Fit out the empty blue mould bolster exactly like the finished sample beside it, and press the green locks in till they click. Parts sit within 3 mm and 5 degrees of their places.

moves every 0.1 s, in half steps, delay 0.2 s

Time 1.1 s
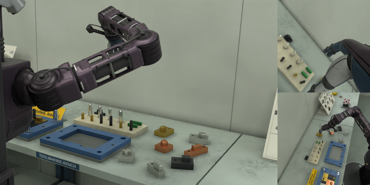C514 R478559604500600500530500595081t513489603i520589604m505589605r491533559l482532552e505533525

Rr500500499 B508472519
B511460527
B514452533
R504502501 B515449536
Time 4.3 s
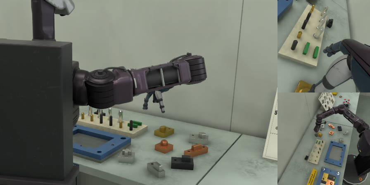C514 R521610616497599487429507570081t513489603i520589604m505589605r491534556l482532551e544552542

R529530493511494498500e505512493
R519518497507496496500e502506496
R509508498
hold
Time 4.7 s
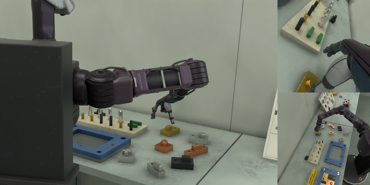C514 R530619615499600498423500564081t513489603i520589604m505589605r491534556l482532551e545556540

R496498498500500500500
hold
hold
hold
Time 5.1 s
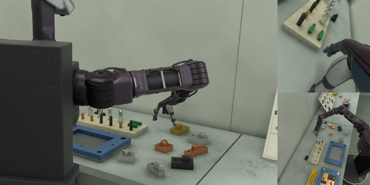C514 R531620615500600500423500563081t513489603i520589604m505589605r491534556l482532551e545556540

hold
R496498498
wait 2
R500496500t500501500i500499500m500499500
R512492505t500512501i500486501m500488500
R530488513t500509501i500487501e496516511
R552494523500502500500t500507501i500494500m500489500
R569504530t500505500i500498500
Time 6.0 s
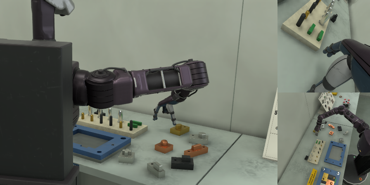C514 R532620616500600500423500563080t513493604i520584605m505586605r491534556l482532551e545556541

R559508528502502499500t500512501i500495501m500496500r500500499l500500499
R543512521502502499500t500503500i500498500m500499500
R525512510t500510500i500494500m500495499
R511510504t500497499i500502499m500501500
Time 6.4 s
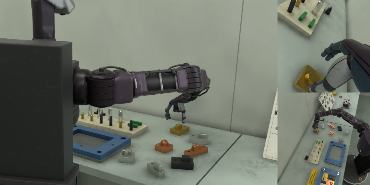C514 R544620621500600500423500564059t513504605i520575606m505575605r491534556l482532550e541561548

hold
hold
Ri500501500
hold
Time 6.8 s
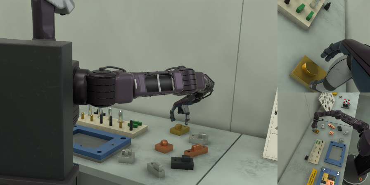C514 R548622623500600500424500565056t513506604i520574605m505574605r492533555l482532550e538564553

R499500498
R500510494500502500500
R501520492
R501528492500502500500
R499530496
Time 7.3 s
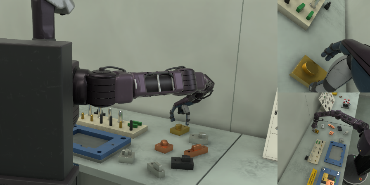C514 R548623623500600500424500565059t513504604i520575605m505575605r492533555l482532550e538564552

R497524500
R497516500
Re500516500
hold
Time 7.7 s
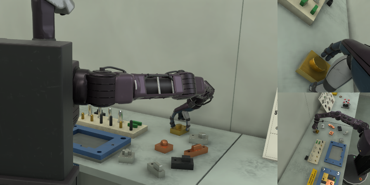C514 R548629622500600500425500566059t513504604i520575605m505575605r492533555l482532550e538568553

hold
R497498497
hold
hold
